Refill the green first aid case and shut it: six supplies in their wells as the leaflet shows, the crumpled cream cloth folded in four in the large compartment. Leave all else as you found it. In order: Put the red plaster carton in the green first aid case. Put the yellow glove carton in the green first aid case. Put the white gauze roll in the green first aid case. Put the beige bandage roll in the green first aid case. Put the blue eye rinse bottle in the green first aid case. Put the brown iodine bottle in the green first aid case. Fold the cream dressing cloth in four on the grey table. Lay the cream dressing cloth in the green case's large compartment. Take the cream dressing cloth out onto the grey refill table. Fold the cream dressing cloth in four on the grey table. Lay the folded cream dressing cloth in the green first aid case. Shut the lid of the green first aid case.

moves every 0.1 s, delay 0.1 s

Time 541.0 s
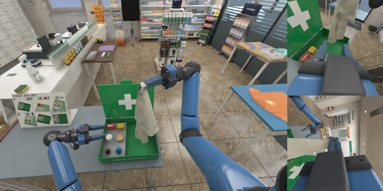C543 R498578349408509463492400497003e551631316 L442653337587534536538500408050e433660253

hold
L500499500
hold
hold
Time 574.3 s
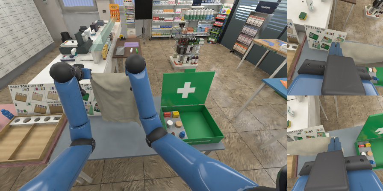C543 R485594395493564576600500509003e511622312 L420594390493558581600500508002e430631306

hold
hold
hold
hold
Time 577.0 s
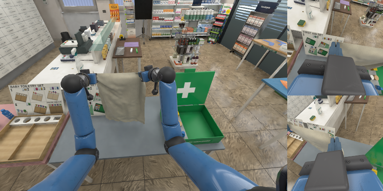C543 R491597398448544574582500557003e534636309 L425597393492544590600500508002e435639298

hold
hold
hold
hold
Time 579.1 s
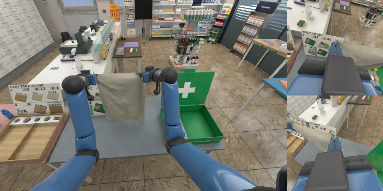C543 R491598398446545572580500560003e534636309 L424598392493545589600500508002e434640298

R490522475492502494500 L490522476490500499500
R490525469495503496500 L490525470493500499500
R491525466497503498500 L491525466496500500500
R493527465498504499500 L492527465497500500500
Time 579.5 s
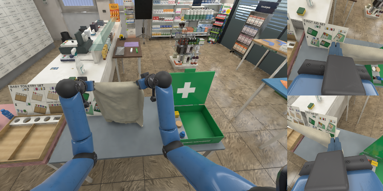C543 R488608387453557567582500558003e531640304 L421608382493557582600500508002e432643293

R495529466498505499500 L495529465497500500500
R497532466497506499500 L497532466494500500500
R499535466497506499500 L499535466492500499500
R501537466496506498500 L501537466491500499500
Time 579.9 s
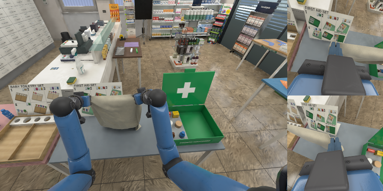C543 R485621373459560569586500551003e530650289 L418621367493561579600500508002e433652279

R502537466495507498500 L502537467490500499500
R502536466495507498500 L502537466489500499500
R502537467495506498500 L502537466489500500500
R502537467495506498500 L502536466489500500500
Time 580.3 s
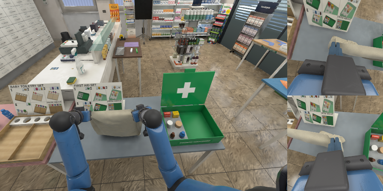C543 R486637358467565569591501542003e535657271 L419637352495572569600500508002e435658264

R502537466495507498500 L502537467490500499500
R502537466495507498500 L502537466490500499500
R502537466495507498500 L502536466489500499500
R502536466495507498500 L502536466489500499500
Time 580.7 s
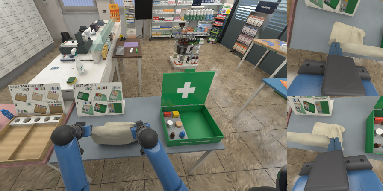C543 R487654343476571567594501533003e542661256 L420654337495582557600500508002e439661249

R502535468495506498500 L502535468490500499500
R502529474496505498500 L502528474492500500500
R501520482497504499500 L501520481494500500500
R500510491 L500510490
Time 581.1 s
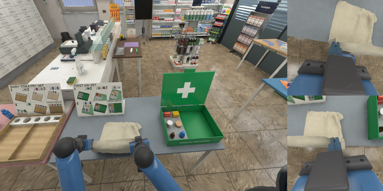C543 R488668329485576564597500524003e551662247 L421668324496589545600500508002e444662236

R500504497 L500503498
L500500501
hold
hold
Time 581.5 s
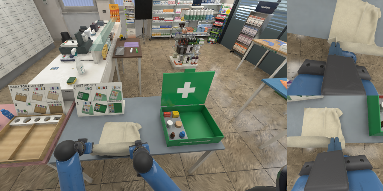C543 R488671327486576563597500522003e553662246 L421671321497591542600500508002e444662233

hold
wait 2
R500488509501497501500 L500488509503500500500
R500475519503493502500 L500476518506500501500
R500466527505489502500 L499467526509500501500
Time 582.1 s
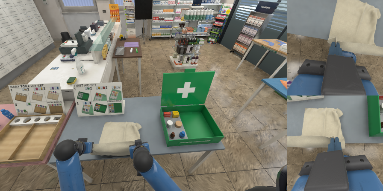C543 R488669328484576563597500524003e552662247 L421669323497590544600500508002e444662235

R500460532506487503500 L499460532511500501500
R500457533506487503500 L499457534511500501500
R500457533507487503500 L499457533511500501500
R500457534507486503500 L499457533511500501500
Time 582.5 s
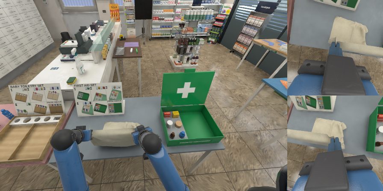C543 R488652341469570564591502541003e544661255 L420652336495582557600500508002e439661249

R501457534506486503500 L500457534511500501500
R501458535505487503500 L500458535510500500500
R501460535504487503500 L500460536509500500500
R501464535504488502500 L500464535507500501500
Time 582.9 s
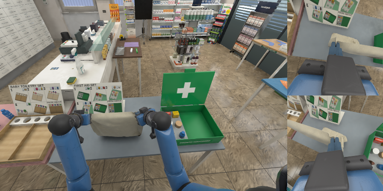C543 R487634356453562562580501560003e538657273 L420634351494572569600500509002e435657267

R501467534503489501500 L500467534506500501500
R501470533502490501500 L501469533505500501500
R502472533502490501500 L501471533
R502473534501490501500 L501473534502500500500
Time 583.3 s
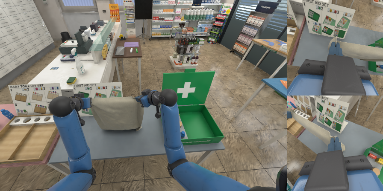C543 R488619372441558555569500573003e536648293 L420619366494566575600500508002e433649283

R502474535501490501500 L501475535502500500500
R502476536500491500500 L501475535
R502476536500491500500 L501475535
R502476535500491500500 L501476535
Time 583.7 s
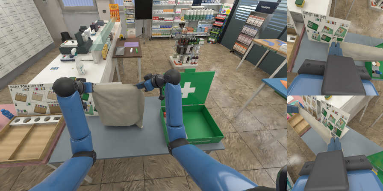C543 R488608387432557546556500583003e538636310 L421608382494565576600500508002e432639298

R502477534500491500500 L501477534
R502481528500493500500 L501480528
R501486520500495500500 L500485520
R501492511 L499492510
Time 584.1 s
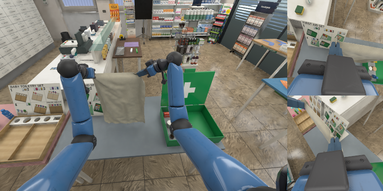C543 R489598401427557536545500590003e540620323 L421598396494565576600500508002e432627309

hold
hold
hold
hold
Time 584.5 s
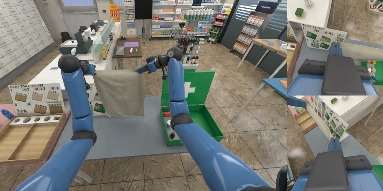C543 R489596405426557535543500590003e540616326 L421596399494564576600500508002e432625311

L500500500
hold
hold
hold
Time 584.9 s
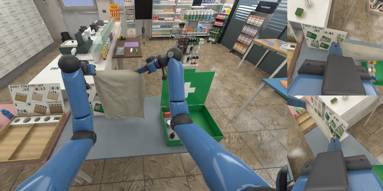C543 R489596404426557535543500590003e540617326 L421596399494564576600500508002e432625311

hold
hold
hold
hold
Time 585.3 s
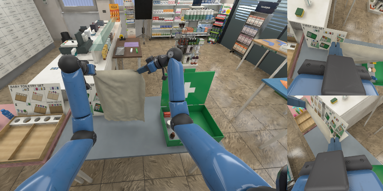C543 R489596405426557535543500590003e540617326 L421596399494564576600500508002e432625311

hold
hold
hold
hold
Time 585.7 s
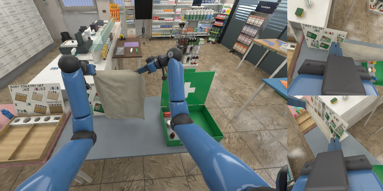C543 R489596405426557535543500590003e540617326 L421596399494564576600500508002e432625311

hold
hold
hold
hold
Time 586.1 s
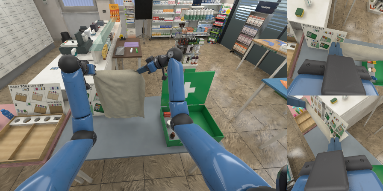C543 R489596405426557535543500590003e540617326 L421596399494564576600500508002e432625311

hold
hold
hold
hold
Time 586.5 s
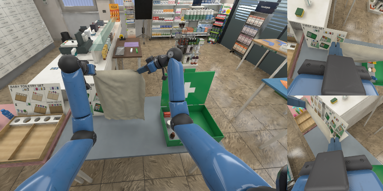C543 R489596405426557535543500590003e540617326 L421596399494564576600500508002e432625311

hold
hold
hold
hold
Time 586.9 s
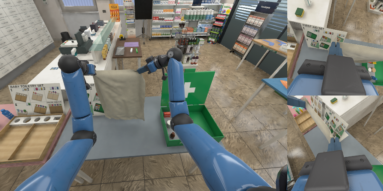C543 R489596405426557535543500590003e540617326 L421596399494564576600500508002e432625311

hold
hold
hold
R498507491 L498507490503500501500
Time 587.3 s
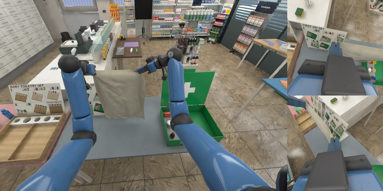C543 R489596405426557535543500590003e540617326 L421596399494564576600500508002e432625311

R495515481 L496515481506500501500
R494518474 L494518475506500500500
R494517470 L494517471504500500500
R494517468500501500500 L495517468
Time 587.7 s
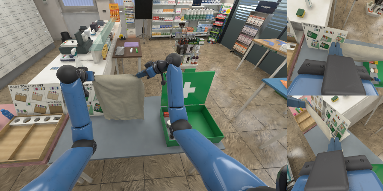C543 R487602398426557535543500590003e539624321 L420601392493559580600500508002e431634303

R495517466 L495517466501500500500
R496518466500501500500 L496518466500500500500
R496519466500502499500 L496519466499500500500
R497521467499502499500 L497522467497500500500
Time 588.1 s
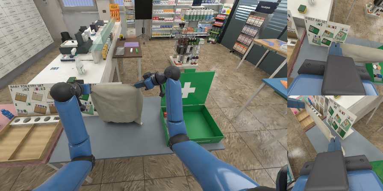C543 R485609383427557537545500589003e538636310 L418609378493557582600500508002e431644291

R498524467499502499500 L498525467495500500500
R500528467499503498500 L500529468493500500500
R502532468498505497500 L501533468492500500500
R502534468498505497500 L502535468491500499500
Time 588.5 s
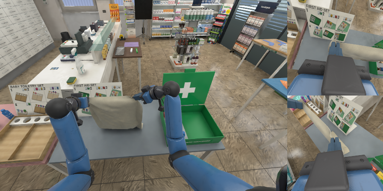C543 R485620369429559540549500587003e538647296 L417620364494563578600500508002e432652278

R502536468498505497500 L502536468490500499500
R502536468498505497500 L502536469490500499500
R503535469498505498500 L502536469489500499500
R503536469498505498500 L502535469489500500500
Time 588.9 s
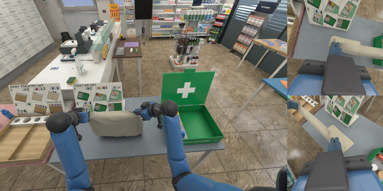C543 R485636355435563543556500583003e540656277 L418636350495573568600500508002e435658264

R503536469498505497500 L503536468490500500500
R503535469498505497500 L503536468490500499500
R503535469498505497500 L502535469490500499500
R503535469498505497500 L502534469490500500500
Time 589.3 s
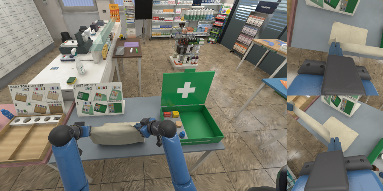C543 R487652341441566546562500578003e546661256 L420652336496583556600500508002e439661250

R502534471498505497500 L502533471490500500500
R502527477498504498500 L502527476492500499500
R502519483499503499500 L501519483495500500500
R501510491 L500510492497500500500
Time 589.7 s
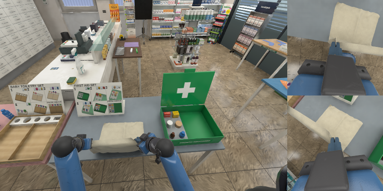C543 R488666329447570548568500574003e555661240 L421666324497590544600500508002e443662238

L500503498
hold
hold
R501500500
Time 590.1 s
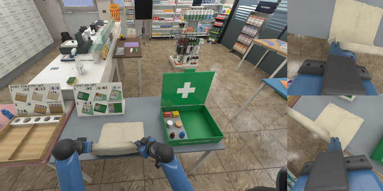C543 R488668327448570549569500573003e557661237 L421669321497591542600500508002e444662235

hold
hold
hold
R499505509496501497500 L499504509499500500500
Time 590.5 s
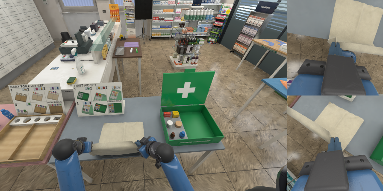C543 R488668327448570549568500573003e557661237 L421669321497591542600500508002e444662235

R499510518493503494500 L499509518497500500500
R498514527491504491500 L499514527496500500500
R498517533489505489500 L499517532495500500500
R498518535487506489500 L498518534495500500500
